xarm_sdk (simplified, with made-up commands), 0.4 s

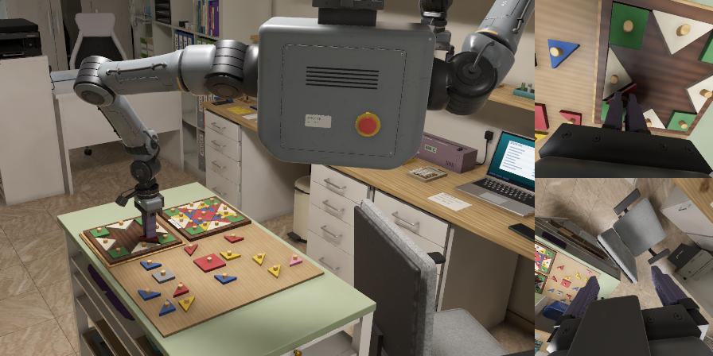R 496 -219 531, 0 0 -100, 0 -100 0, 94. L 279 551 53, 0 1 -100, 70 71 1, 11. Base. Camera -1138 -34 866, 91 15 -39, 17 -99 2
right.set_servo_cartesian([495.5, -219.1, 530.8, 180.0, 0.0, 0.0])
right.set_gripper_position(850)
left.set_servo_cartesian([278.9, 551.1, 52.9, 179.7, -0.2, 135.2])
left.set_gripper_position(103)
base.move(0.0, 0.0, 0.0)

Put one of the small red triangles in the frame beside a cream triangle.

right.set_servo_cartesian([495.6, -219.2, 530.8, 180.0, 0.0, 0.0])
left.set_servo_cartesian([278.9, 550.8, 49.6, 179.6, -0.2, 135.2])
left.set_gripper_position(0)
base.move(-0.1, 0.0, 0.0)
